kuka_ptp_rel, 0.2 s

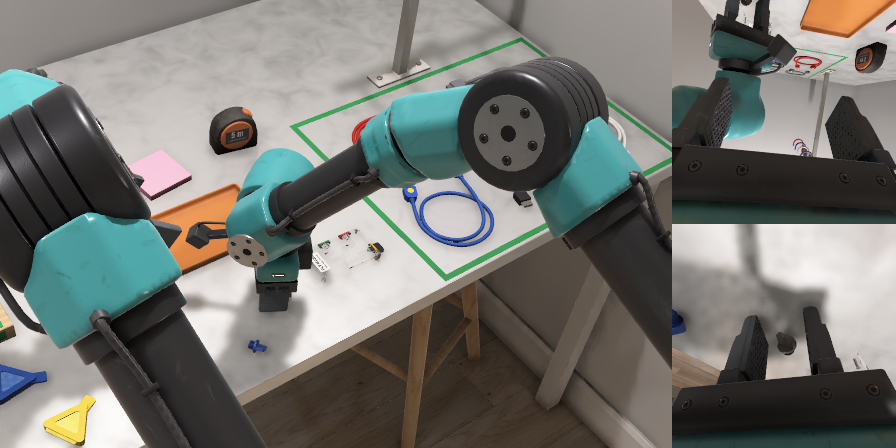R joints -28 67 86 -29 40 -25, 651 88 17, 1 0 -100, 97 -23 0, 36. L joints 9 42 84 39 54 69, 679 246 181, 18 -75 -64, 97 23 0, 88. Camera -127 389 990, 63 -31 -71, -36 -93 9

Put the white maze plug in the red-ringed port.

R: PTP_REL {A1 0.12, A2 0.37, A3 -0.04, A4 -0.25, A5 -0.32, A6 0.18}
